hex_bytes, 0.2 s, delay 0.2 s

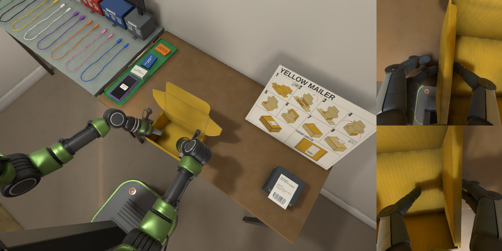R 4 933 252, 19 98 12, 84 -10 -54, 72, tips 0 -45 145, 12 44 147, -12 44 147. L -173 931 372, 28 89 36, 84 -5 -54, 34, tips 0 35 144, 12 -26 145, -12 -6 145. Base. Camera 1757, -1 93 38, 100 2 0

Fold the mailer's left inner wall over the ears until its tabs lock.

8008008008008008005FB800800800800800800800800800800800800800800800F1B8007EB80380080F7FC8008457E4800800800
